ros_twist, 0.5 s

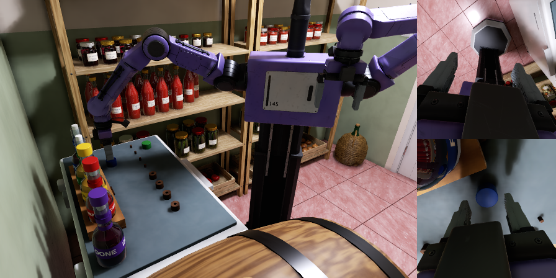R 218 -719 924, 0 0 -100, -85 -53 0, 59. L 320 102 1239, 0 0 -100, 0 -100 0, 94. Base. Camera 1124 -124 1522, -87 -16 -47, -18 98 0

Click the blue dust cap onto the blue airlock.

right_twist: {linear: {x: -0.001, y: 0.001, z: -0.010}, angular: {x: 0.00, y: 0.00, z: 0.00}}
right_gripper: {position: 0.059}
left_twist: {linear: {x: 0.000, y: 0.000, z: 0.000}, angular: {x: 0.00, y: 0.00, z: 0.00}}
left_gripper: {position: 0.094}
cmd_vel: {linear: {x: 0.000, y: 0.000}, angular: {z: 0.000}}
